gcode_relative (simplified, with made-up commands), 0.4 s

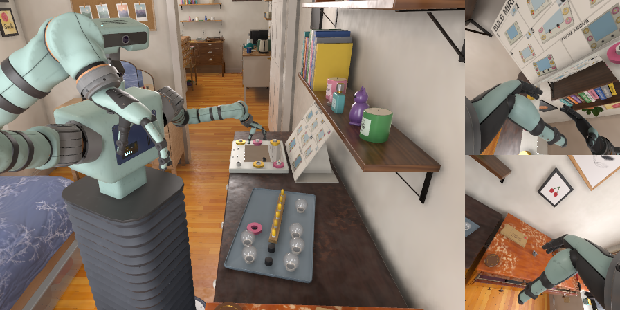R 452 -330 493, 0 0 -100, 100 0 0, 81, tips 13 -10 103, 18 89 104, 3 90 105. L 201 677 90, 0 1 -100, -57 -82 -1, 81, tips 13 9 104, 18 -88 104, 3 -88 105. Base. Camera 810 -661 713, -44 79 -43, 88 48 -2

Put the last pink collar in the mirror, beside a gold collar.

T2 G91 G1 X46.1 Y-105.1 Z-0.8 A0.0 B0.0 C-19.8 S80.6
